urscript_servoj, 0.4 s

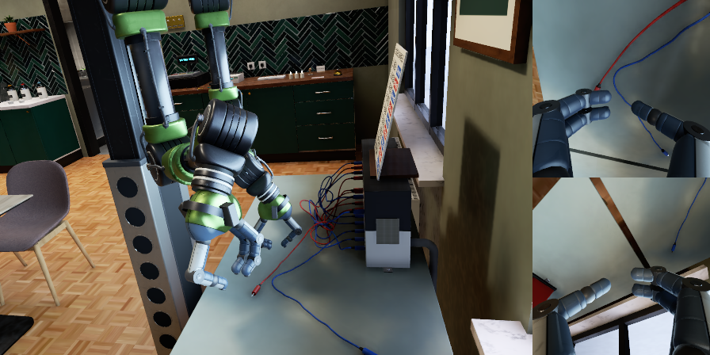R joints 46 -3 121 -35 -95 -115, 316 -540 319, 14 -6 -99, 47 88 2, 25, tips 0 -22 129, 12 20 131, -12 20 130. L joints -66 -4 87 -36 -72 -93, 281 -106 107, -4 -10 -99, 98 18 -6, 25, tips 0 21 129, 12 -20 130, -12 -21 130. Torso joints 831. Base. Camera 511 -1012 679, -23 90 -36, 97 21 -11
servoj([0.7984, -0.0529, 2.1050, -0.6025, -1.6567, -2.0023]) # right
rq_move(205) # right
set_thumb([0.000, -0.022, 0.129]) # right
set_index([0.012, 0.020, 0.131]) # right
set_middle([-0.012, 0.020, 0.130]) # right
servoj([-1.1549, -0.0735, 1.5113, -0.6362, -1.2487, -1.6219]) # left
rq_move(205) # left
set_thumb([0.000, 0.021, 0.129]) # left
set_index([0.012, -0.020, 0.130]) # left
set_middle([-0.012, -0.021, 0.130]) # left
set_torso([0.831])
set_base([0.000, 0.000, 0.0000])

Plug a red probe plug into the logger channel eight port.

rq_move(204) # right
set_thumb([0.000, -0.022, 0.130]) # right
servoj([-1.2549, -0.0571, 1.3186, -0.6097, -0.9076, -1.7752]) # left
rq_move(204) # left
set_thumb([0.000, 0.022, 0.129]) # left
set_index([0.012, -0.020, 0.131]) # left
set_middle([-0.012, -0.022, 0.130]) # left
set_base([0.000, 0.000, -0.0001])
